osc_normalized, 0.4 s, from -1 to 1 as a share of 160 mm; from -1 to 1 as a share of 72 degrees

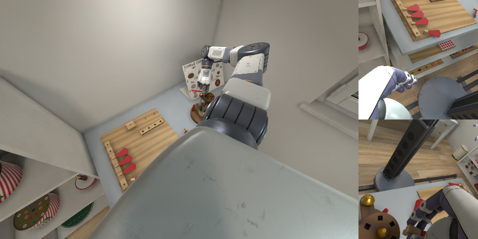R 263 -663 1014, -3 1 -100, -34 94 2, 8, tips 15 34 125, 25 55 126, 6 57 125, -10 42 56, -22 41 51. L 151 333 1036, -57 -37 -74, -79 49 37, 96, tips 15 12 123, 21 -106 124, 4 -106 125, -13 -107 122, -28 -104 102. Base. Head -58 55. Camera 88 -62 1550, 30 -49 -82, -85 -53 0

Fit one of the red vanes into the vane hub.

[-0.022, -0.037, -0.040, -0.001, -0.004, 0.011, 1.00, 0.000, 0.000, 0.000, 0.000, 0.000, 0.000, 0.000, 0.000, 0.000, 0.000, 0.000, 0.000, 0.000, 0.000, 0.000, 0.000, 0.000, 0.000, 0.000, 0.000, 0.000, -1.00, 0.000, 0.000, 0.000, 0.000, 0.000, 0.000, 0.000, 0.000, 0.000, 0.000, 0.000, 0.000, 0.000, 0.000, 0.000, 0.000, 0.000, 0.000, 0.000, 0.000]
